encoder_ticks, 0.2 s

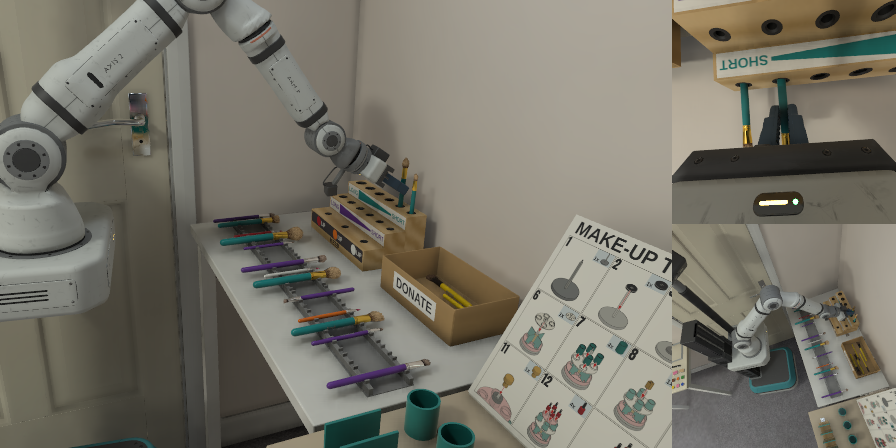R joints -6 41 103 0 -21 0, 782 75 157, 83 9 -54, -9 100 1, 10. Torso joints 467. Camera 259 -1057 522, 29 89 -35, 95 -30 4
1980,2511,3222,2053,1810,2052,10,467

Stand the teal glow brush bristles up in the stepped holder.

1980,2526,3221,2051,1795,2054,0,467
